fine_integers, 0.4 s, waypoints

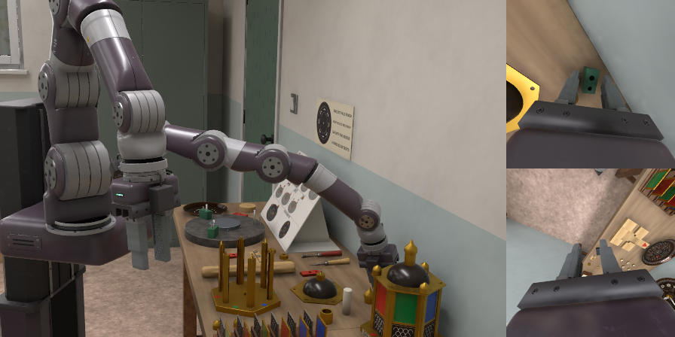R 271 -363 1152, 9 -5 -99, 48 88 0, 34. L 685 279 860, 28 21 -94, 91 -37 19, 42. Base. Camera 555 -1104 1470, -17 96 -22, 98 18 3
27056,-36281,115247,7507,29478,-442,3390,68482,27907,85964,-25314,-17554,-5577,4189,0,0,0

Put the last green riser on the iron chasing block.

27052,-36282,115240,7508,29479,-449,3390,68764,28131,84621,-25322,-17549,-5673,4189,-1,-12,-2
